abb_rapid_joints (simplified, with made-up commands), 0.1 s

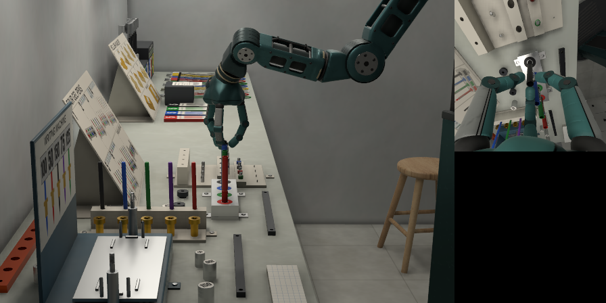R joints -67 25 80 -29 -78 -132, 320 425 134, -1 0 -100, -95 -30 1, 21, tips 0 -19 153, 16 9 153, -16 9 152. Torso joints 792. Base. Camera -1227 1226 564, 86 -45 -25, -46 -89 1
MoveAbsJ [-66.6,25.3,79.6,-29.2,-78.2,-131.7], v10, fine, tool0;
g_MoveTo 21.3;
Set_thumb [0.0,-19.4,152.7];
Set_index [16.2,9.4,152.5];
Set_middle [-16.2,9.4,152.3];
Set_torso [791.7];
Set_base [0.0,0.0,0.0];

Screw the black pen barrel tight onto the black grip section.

MoveAbsJ [-62.5,21.6,85.4,-10.5,-68.3,-164.0], v800, fine, tool0;
g_MoveTo 17.8;
Set_thumb [0.0,-16.4,152.7];
Set_index [13.2,8.3,152.5];
Set_middle [-14.2,8.4,152.3];
Set_base [0.3,0.0,0.0];
